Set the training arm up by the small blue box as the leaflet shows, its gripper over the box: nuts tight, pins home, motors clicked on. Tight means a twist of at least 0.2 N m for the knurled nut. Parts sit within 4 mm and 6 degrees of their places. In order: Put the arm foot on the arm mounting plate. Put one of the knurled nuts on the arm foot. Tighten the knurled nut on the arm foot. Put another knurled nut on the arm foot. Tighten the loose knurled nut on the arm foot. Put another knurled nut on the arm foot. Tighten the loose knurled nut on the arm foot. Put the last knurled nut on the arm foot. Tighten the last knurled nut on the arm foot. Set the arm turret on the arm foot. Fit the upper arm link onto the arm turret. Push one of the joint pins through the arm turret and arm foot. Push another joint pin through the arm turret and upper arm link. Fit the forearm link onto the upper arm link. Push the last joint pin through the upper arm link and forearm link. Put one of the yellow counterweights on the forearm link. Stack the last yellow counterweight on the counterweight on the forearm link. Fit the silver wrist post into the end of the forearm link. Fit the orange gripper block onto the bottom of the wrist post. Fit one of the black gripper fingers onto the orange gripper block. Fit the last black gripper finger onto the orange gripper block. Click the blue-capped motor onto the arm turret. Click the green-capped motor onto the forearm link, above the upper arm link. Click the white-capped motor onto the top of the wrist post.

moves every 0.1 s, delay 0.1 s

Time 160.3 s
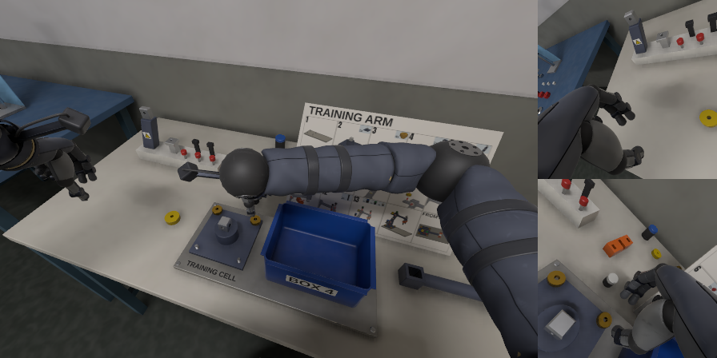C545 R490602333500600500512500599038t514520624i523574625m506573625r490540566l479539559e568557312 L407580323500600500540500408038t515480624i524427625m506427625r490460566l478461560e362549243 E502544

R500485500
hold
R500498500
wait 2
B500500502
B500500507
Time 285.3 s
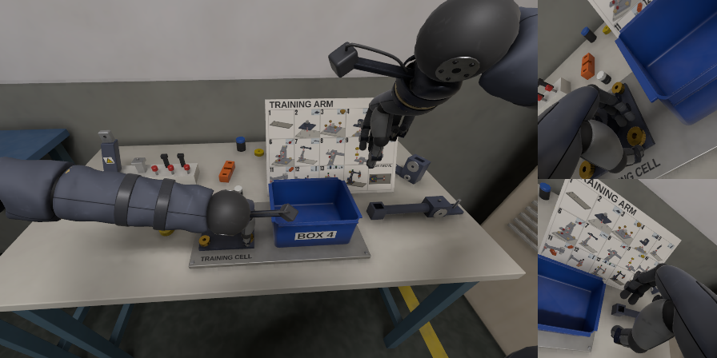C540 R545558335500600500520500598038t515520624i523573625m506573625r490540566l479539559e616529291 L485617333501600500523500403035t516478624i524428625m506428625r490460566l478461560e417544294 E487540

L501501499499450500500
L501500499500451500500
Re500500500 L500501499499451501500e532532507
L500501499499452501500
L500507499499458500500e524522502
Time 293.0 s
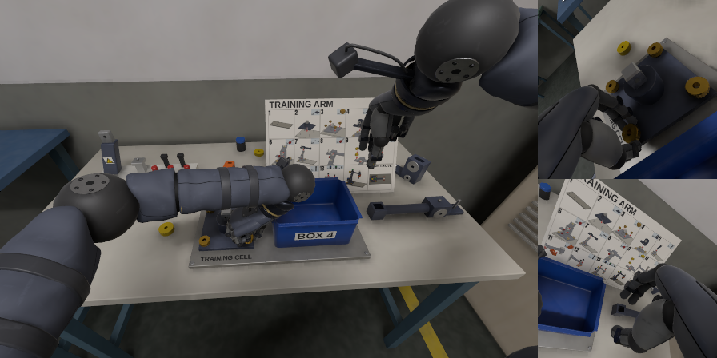C540 R545558335500600500520500598038t515520624i523573625m506573625r490540566l479539559e616529290 L485620332500600500600500496020t515471624i524436625m506436626r490460562l479461556e440558299 E487540

L500500500500528500500l500500498e485498499
L500500500500539500500r500500497l500499498e477501498
L500500500500546500500e468504496
L500500500500548500500i499507498m500507497r500499497l500499498
L500500500500549500500t501485496m500508497l500499498
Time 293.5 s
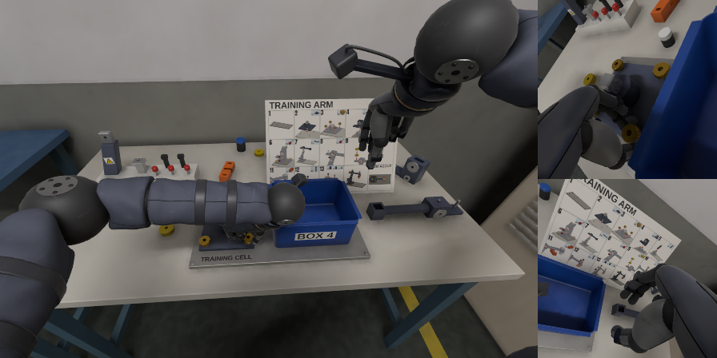C540 R545558335500600500520500598038t515520624i523573625m506573625r490540566l479539559e617529291 L486620332500600500573500432020t515471624i524437625m506437625r490460559l479459553e427558298 E487540

L500500500500549500500t501484496i499508498r500499498
L500499500500549500500t501483495m500508497r500499498l500499498e460487487
L500499500500549499500i499508498
L500500500500549499500r499499499e461491482
L500500500500549499500
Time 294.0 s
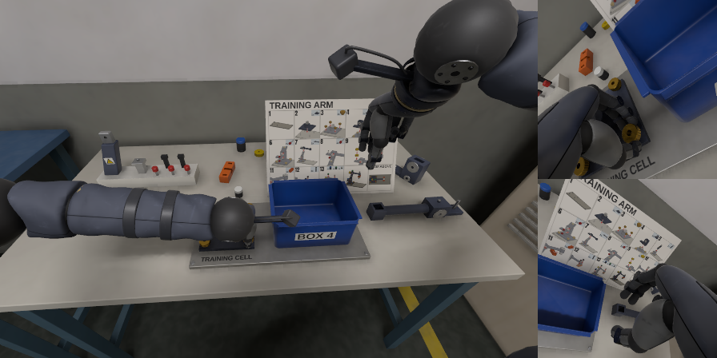C540 R545558335500600500520500598038t515520624i523573625m506573625r490540566l479539559e617529291 L486620332500600500479499402019t515471624i524437625m506437625r490458556l478458551e406551290 E487540

L500499500500547500500
L500500500500541499500e484488489
L500500500500535499500
L500500499500533499500
L500500500500531499500
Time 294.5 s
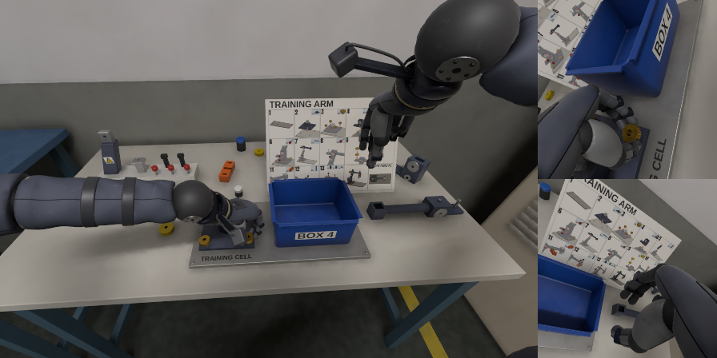C540 R545558335500600500520500598038t515520624i523573625m506573625r490540566l479539559e616529290 L485620332500600500423500436019t515471624i524437625m506437625r490458556l478458551e398546284 E487540

L500499500500528500500
L500499500500518500500
L501499500500507499500
hold
hold
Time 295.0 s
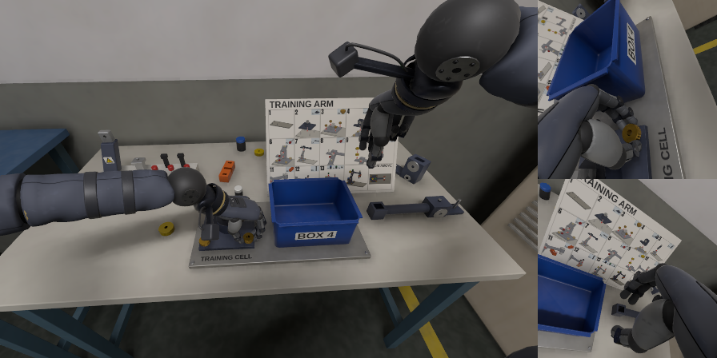C540 R545558335500600500520500598038t515520624i523573625m506573625r490540566l479539559e616529290 L486620332501600500409501459019t515471624i524437625m506437625r490458556l478458551e397549284 E487540

Lt501486496i498507497m500507497r500499500
Lt500495499i499503499m500503499
Lt500501500i500499500m500499500r500501500
Lt500502500i501498500m500498500r500501500
Lt500502500i500496500m500496500
Lt500503500i500495500m500496500
Lt500506500i500493500m500493500r500501502l500501501
Lt500505500i500495500m500495500r500501506l501502505
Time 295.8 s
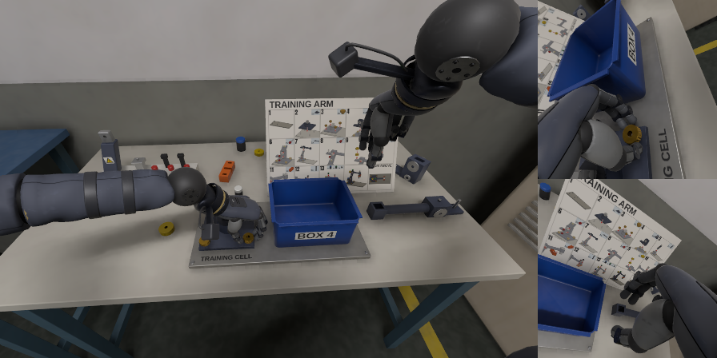C540 R545558335500600500520500598038t515520624i523573625m506573625r490540566l479539559e616529291 L486620332501600500409501459028t515476625i524432625m506432625r490459556l478458551e397549285 E487540

Lt500502500r500501505l500502504
hold
L499500500500499500500r500500502l501502503
L499501500500489501500r500500502
L500501499500477501500r500500502e499494499
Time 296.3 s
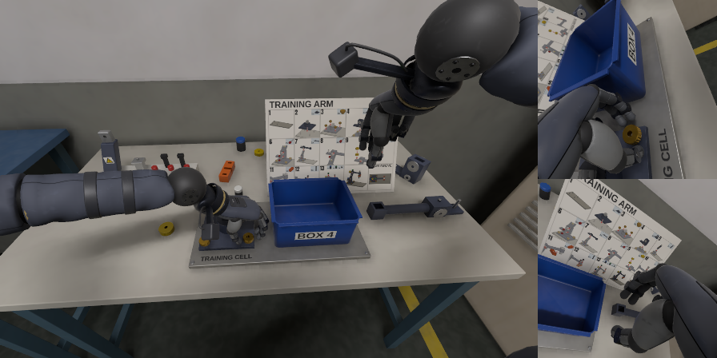C540 R545558335500600500520500598038t515520624i523573625m506573625r490540566l479539559e616529290 L485620332501600500410500456035t515479625i524428625m506428625r490460562l479461556e398547284 E487540

L501498498500469500500r500500502l500500502e497513499
L500496500500465500500r500500502e497521500
L499495502500462500500r500500502
L500494501500457500500r500500502l500499501
L501494500500452500500
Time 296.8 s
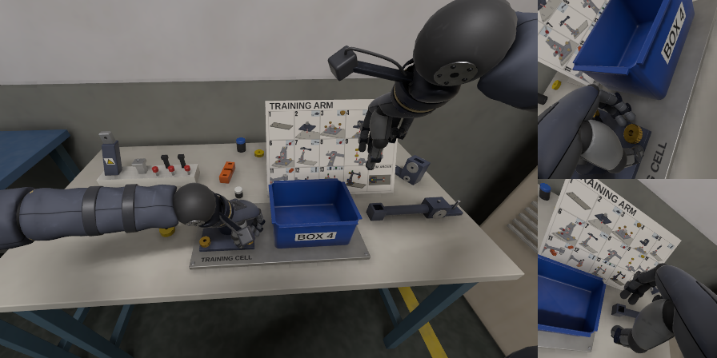C540 R545559335500600500520500598038t515520624i523573625m506573625r490540566l479539559e617530291 L485619332500600499461499408035t515479625i524428625m506428625r490460565l479462559e399555286 E487540

L501496500500451501500e533504519
L500500500500451501500e541501520
L500500501500450501500
L500499500500450501500
L500501498499451501500e545503513
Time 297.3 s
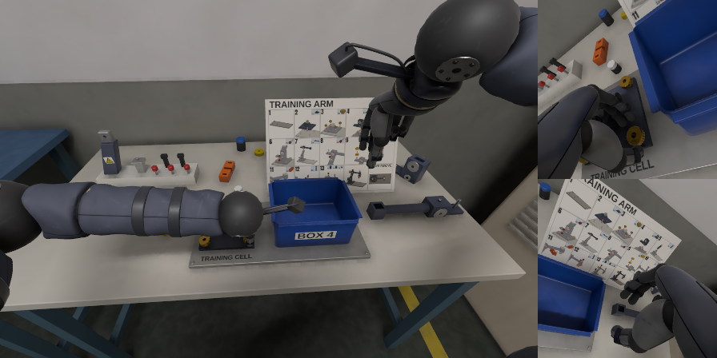C540 R545558335500600500520500598038t515520624i523573625m506573625r490540566l479539559e616529291 L485617333501600500543500410035t515479625i524428625m506428625r490460566l478461559e419558295 E487540

L501501499499451501500e544488511
L500500500499451501500
L500500500499452501500e533508504
L500506499499459500500e528504503
L500509499500468500500t500494500i500505500m500505500e522499502
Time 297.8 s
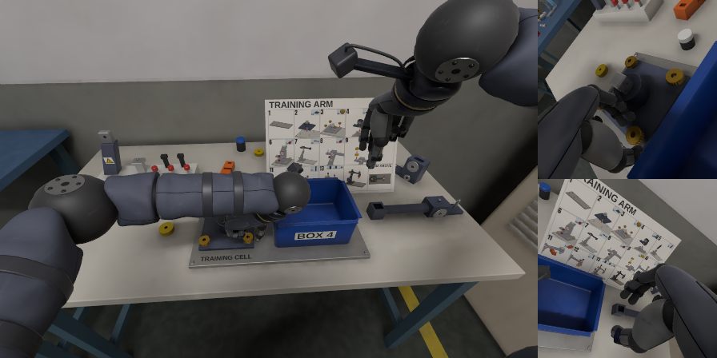C540 R545558335500600500520500598038t515520624i523573625m506573625r490540566l479539559e616530290 L485618332501600500598500479035t515479625i524428625m506428625r490460566l478461559e438558299 E487540

L500506500500483500500e512499501
L500502500500495500500i500505500m500505500
Lt500495500i500505500m500506500
Lt500495500i500505500m500505500
Lt499500500i500505500m500506500
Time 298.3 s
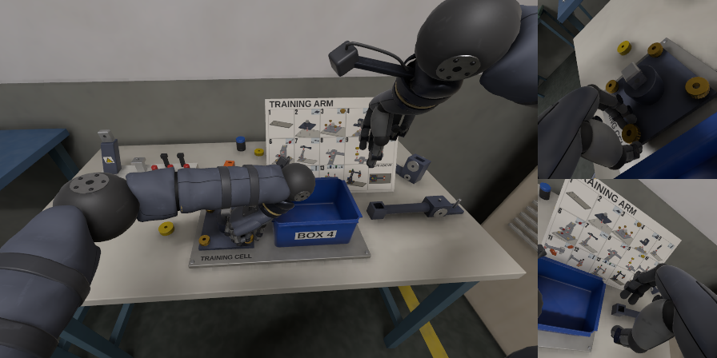C540 R545557335500600500520500598038t515520624i523573625m506573625r490540566l479539559e616529291 L485620332500600500600500501023t515473625i524435625m506435626r490460566l478461559e441558299 E487540

Lt500498499i499501500m500502499
Lt500491498i499503499m500504498r500500499
Lt501484496i499505498m500507497r500500497l501500497
Lt502480494i499508497m499509496
L500500500500503500500r500500497
L500500500500515500500m499510496r500500497l501499497
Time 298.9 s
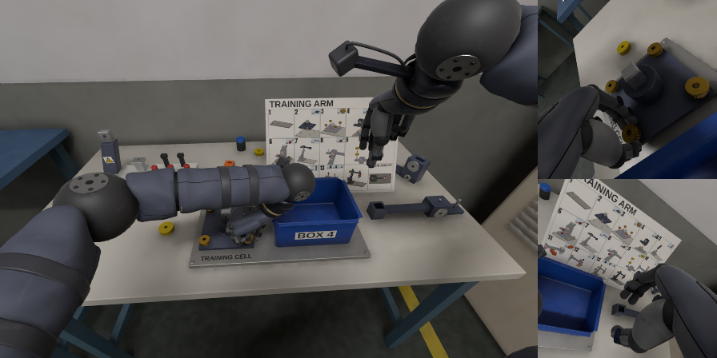C540 R545557335500600500520500598038t515520624i523573625m506573625r490540566l479539559e616529291 L485620332500600500600500500019t515471624i524437625m506436626r490460564l479461557e440558299 E487540

L499499500500528500500i498508498e485498499
L499500500500539500500t501483495r500500497e476502498
L499500500500546500500i499509498r500500497l500500498e468503496
L499499500500548500500
L500500500500549500500t499482495r500499497l500500498
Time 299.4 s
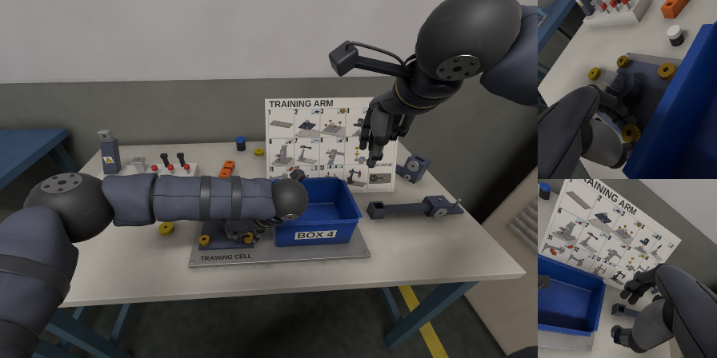C540 R545557335500600500520500598038t515520624i523573625m506573625r490540566l479539559e616529291 L485619332500600500579500439019t517471624i524437625m505437625r490460559l479460554e427556298 E487540

L500500500500549500500
L500500500500549500500e460487487
L499500500500549499500m501508497r500499499l500499499
L499500500500549499500e461491482
L499500500500549499500
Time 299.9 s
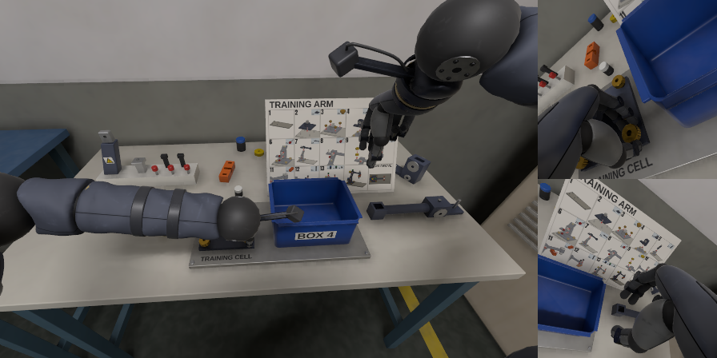C540 R545558335500600500520500598038t515520624i523573625m506573625r490540566l479539559e616529291 L485620332500600500498500400019t516471625i524437626m506437625r490459557l479460552e406551290 E487540

L500500500500547499500t499482494r499499499l500499499
L500500500500541499500e484488489
L499500500500536499500
L499500500499533500500
L500500501499530500500
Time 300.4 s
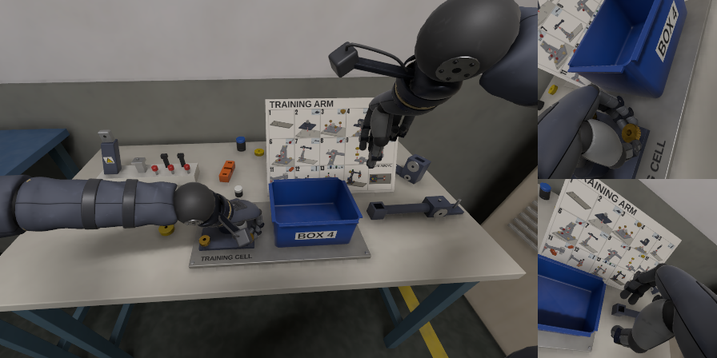C540 R545558335500600500520500598038t515520624i523573625m506573625r490540566l479539559e616529290 L485620332499600500427500432019t515470624i525437626m507436626r490458556l478458551e398546285 E487540

L500499501500527499500
L500499501500518498500
hold
hold
hold
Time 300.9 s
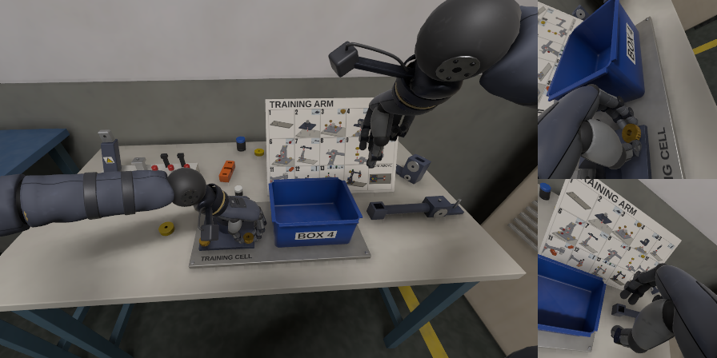C540 R545558335500600500520500598038t515520624i523573625m506573625r490540566l479539559e616529291 L485620332501600500409501459019t515471624i525437626m507436626r490458556l478458551e397550284 E487540

Lt500490497i499505498m499505498
Lt500499500i500501500m500501500
Lt500501500i500498500m500499500
Lt500502500i500497500m501497500
Lt500503500i500496500m500496500
Lt500506500i500492500m500493500r500501502l500501501
Li499493500r500501504l500501503
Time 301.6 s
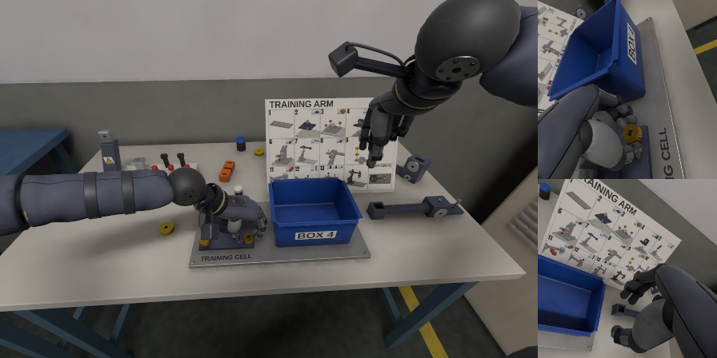C540 R545558335500600500520500598038t515520624i523573625m506573625r490540566l479539559e616529291 L485620332501600500409501459029t515476625i525432626m507432626r490458556l478459551e397550284 E487540

Lt500503500i499496500l501502506
Lr500501507
Ll500501502
L500500499500494500500l500500502
L500500499500483501500r500500502e500488499
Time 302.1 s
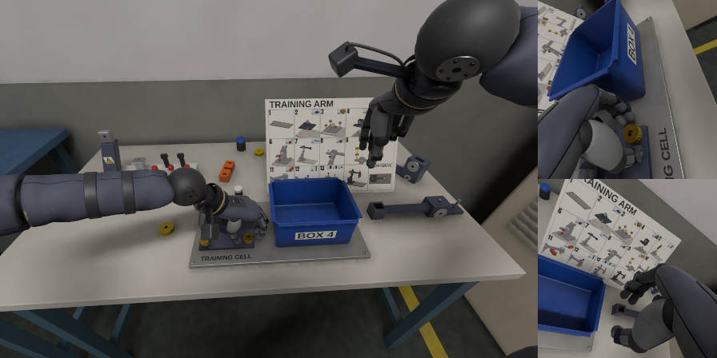C540 R545558335500600500520500598038t515520624i523573625m506573625r490540566l479539559e616529290 L485620332501600500410501456036t515479625i524428626m507428626r490460564l478461556e397549284 E487540

L500500499500474501500r500500502e498500499
L500498499500468500500l501500502e496517499
L500496500500464500500e501520502
L500495502500460500500
L501494501500455500500
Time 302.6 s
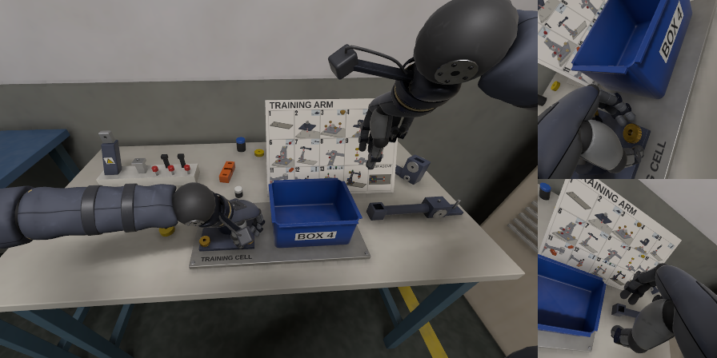C540 R545558335500600500520500598038t515520624i523573625m506573625r490540566l479539559e617529291 L485619332500600500452500412036t515479625i524428626m507428626r490460566l479461559e398554285 E487540

L501495500500452500500e528504517
L500497500500451500500e536502519
L500499500500451501500
L500500500500451501500
L501501500499450501500e543510514
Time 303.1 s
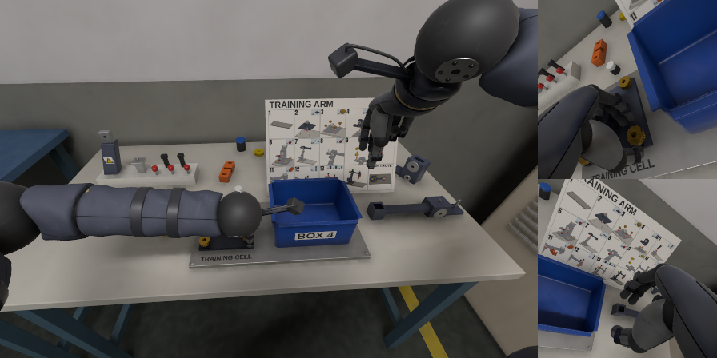C540 R545558335500600500520500598038t515520624i523573625m506573625r490540566l479539559e616529291 L485617333501600501541500409036t515479625i524428626m507428626r490460566l479461559e416558294 E487540

L501501499499450501500e546492513
L500500499499451501500e544489510
L500499499499451501500
L500503499499454500500e532508504
L500509499499462500500e525502502
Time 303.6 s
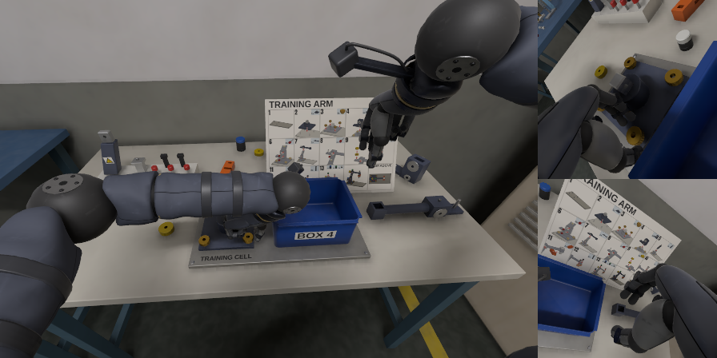C540 R545557335500600500520500598038t515520624i523573625m506573625r490540566l479539559e616529291 L485617332501600500597499477036t515479625i524428626m507428626r490460566l479461559e436558299 E487540

L500508500500474501500t500494500i500506500m499506500e518500501
L500504500500488500500e507499500
Lt500494500i500506500m500507500
Lt500495500i500506500m500507500
Lt500495500i500506500m500506500
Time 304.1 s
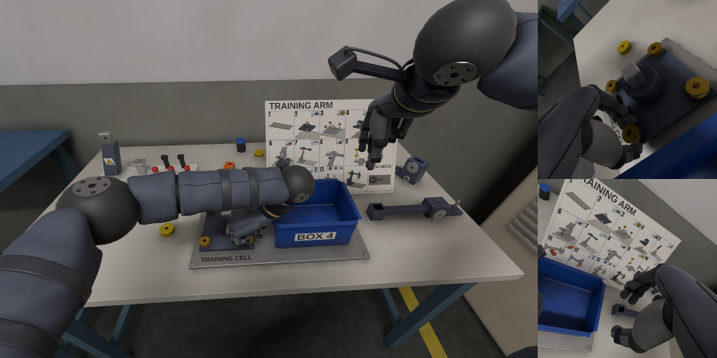C540 R545559335500600500520500598038t515520624i523573625m506573625r490540566l479539559e617530291 L485621332500600500600500501023t515473625i524435626m506435626r490460566l479461559e441559299 E487540

Lt500500499i500504500m500501499
Lt500492498i499503499m500504498r500500499
Lt501485495i499506497m500507496r500500497l500500498
Lt501483495i499507497m500509496
Lt501487497i499506498m500507497r500500497l501500497
L500499500500507500500r500500497
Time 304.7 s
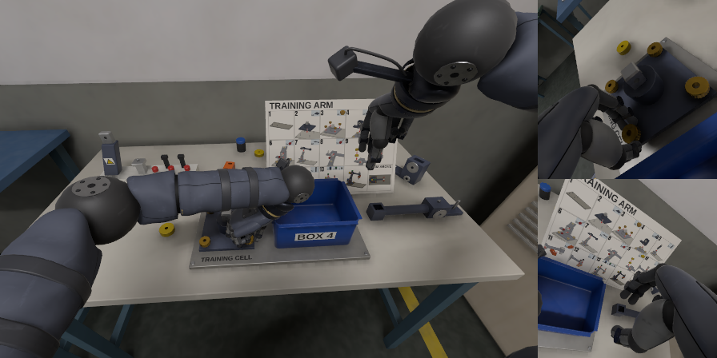C540 R545559335500600500520500598038t515520624i523573625m506573625r490540566l479539559e616529290 L485621332500600500600500501020t515472624i524437625m507436626r490460564l479461557e441559299 E487540

L500499500500520500500r500500497l501499498
L500500500500533500500r500500497l500500498e482498499
Re499502500 L500500500500543500500t501486496m499508497r500500497l500500498e473503497
Re500501500 L500500500500547500500i499507498l500500498e467502496
L500500500501549500500t501484496i499508498m500509497r500499497l500499498
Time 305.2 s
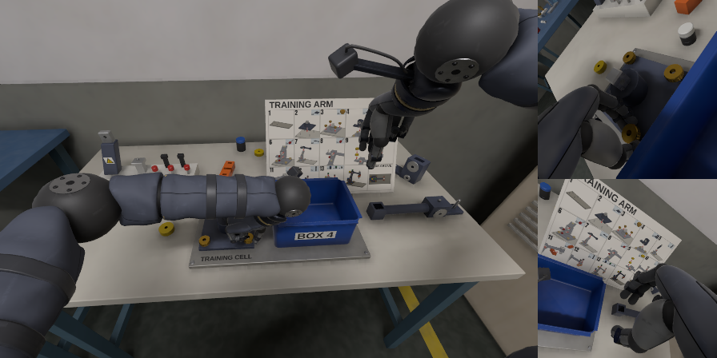C540 R545558335500600500519500598038t515520624i523573625m506573625r490540566l479539559e616529291 L485620332500600500585499448020t516472624i524437625m506437625r490460560l479460554e429558298 E487540

L500500500501549500500t501483495l500499498
L500500500500549500500e461488489
L500500500500549500500r500499499l500499499
L500500500500549500500l500499499e459491483
L500500500500549500500
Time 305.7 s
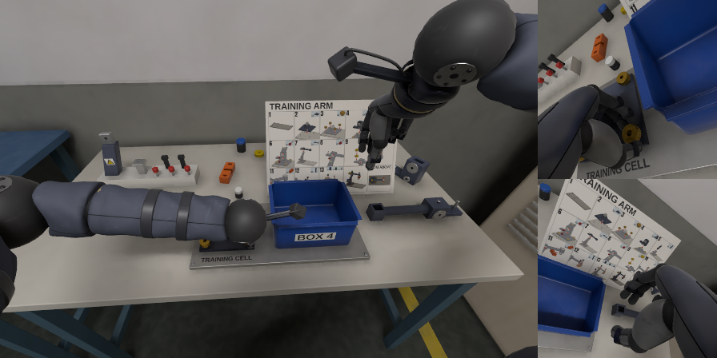C540 R545559335500600500520500598038t515520624i523573625m506573625r490540566l479539559e617530291 L486621332499600500500500400019t516472624i524438626m507437626r490459557l478459551e408553291 E487540

L500500500500549499500r500499499e468490482
L500500500500545499500
L500500499499538500500
L500500500499534500500
L500500500499532499500
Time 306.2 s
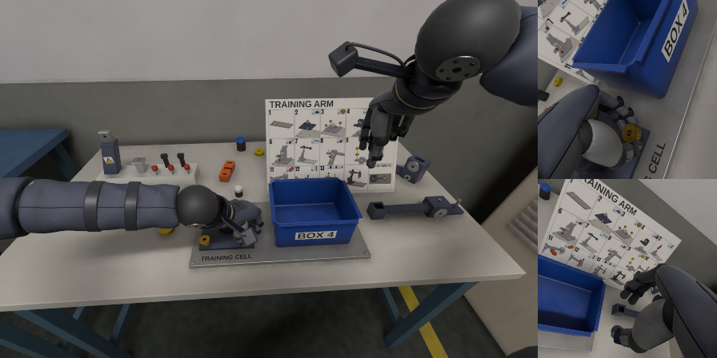C540 R545558335500600500520500598038t515520624i523573625m506573625r490540566l479539559e616529290 L485620332499600500432499426019t516471624i524437626m507437626r490458556l478458551e398546285 E487540

L500499500500530499500
L500499500500524499500
L500499500500513499500
hold
hold
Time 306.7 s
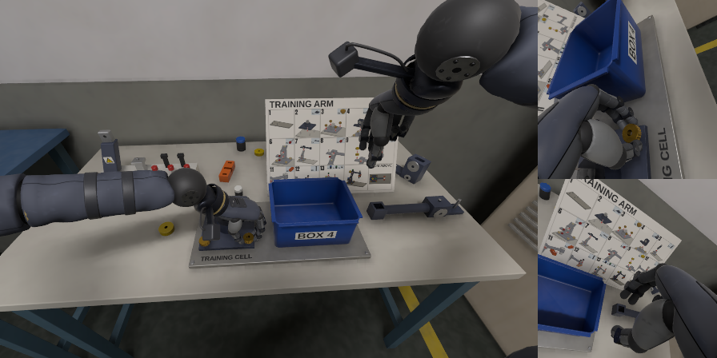C540 R545558335500600500520500598038t515520624i523573625m506573625r490540566l479539559e616529290 L486620332501600500409500459019t517471624i524437626m507437626r490458556l478458551e397550284 E487540

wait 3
Lt499483495i498508497m499509496r499499499
hold
hold
Lt499490497i499505498m500505498
Lt500498500i500501500m500501500
Lt500501500i500499500m500499500
Lt500502500i500497500m500497500
Lt500503500i500496500m500496500
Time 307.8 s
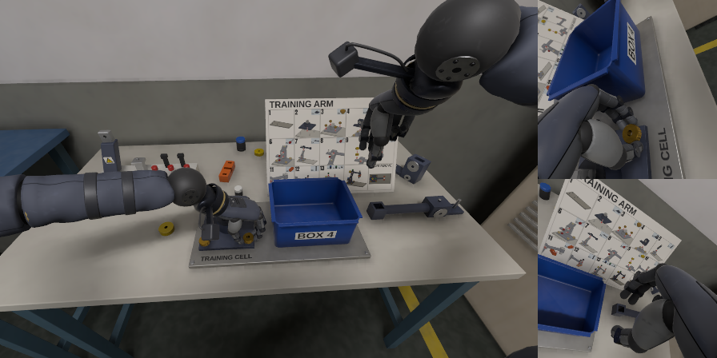C540 R545558335500600500520500598038t515520624i523573625m506573625r490540566l479539559e616529291 L485620332501600500409500459024t516474625i524435625m506435626r490457556l478458551e397550285 E487540

Lt500505500i500493500m500493500r500501502l500501501
Lt499506500i500494500m500493500r501503503
Lt499503500r500502506l501502505
Lm500498500r500501504l501501503
Lm500500499r500499505l501501506
